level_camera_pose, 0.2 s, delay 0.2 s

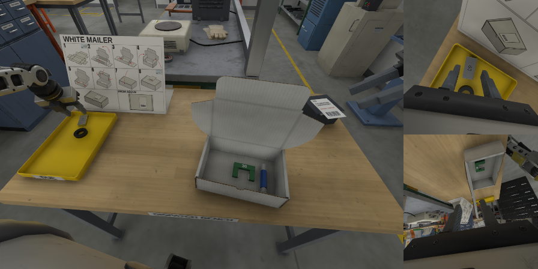R 336 209 293, -69 71 17, -24 0 -97, 41. L -500 436 502, -8 94 33, 97 -1 25, 46. Base. Head 16 49. Camera 1299, 0 75 66, 100 0 0
R584552323431571517476500403041 L375609376492594533597499525046 B500500500 E500500

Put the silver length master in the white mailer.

L375612376492594533597499525046
